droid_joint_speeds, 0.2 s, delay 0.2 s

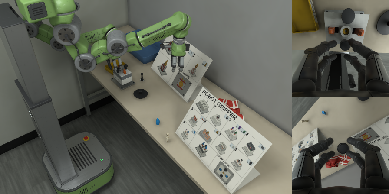R joints 30 19 85 11 117 151 33, 522 -453 319, -1 0 -100, 59 81 0, 30, tips 19 -23 147, 18 23 147, -18 22 146, -18 -23 147. L joints -38 -26 71 62 129 135 -102, 387 -37 130, 2 -1 -100, 1 -100 1, 24, tips 23 25 149, 18 -15 147, -18 -17 146, -18 17 147. Torso joints 802. Base. Camera -257 -1252 1124, 43 60 -68, 81 -59 -1

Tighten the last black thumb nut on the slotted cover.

[-0.02, 0.10, -0.14, 0.01, 0.02, -0.03, 0.04, 0.77, 0.000, 0.000, 0.000, 0.000, 0.000, 0.000, 0.000, 0.000, 0.000, 0.000, 0.000, 0.000, 0.06, 0.28, -0.21, -0.07, 0.01, 0.01, 0.55, 0.77, 0.000, 0.000, 0.000, 0.000, 0.000, 0.000, 0.000, 0.000, 0.000, 0.000, 0.000, 0.000, 0.000, -0.005, 0.001, 0.00]
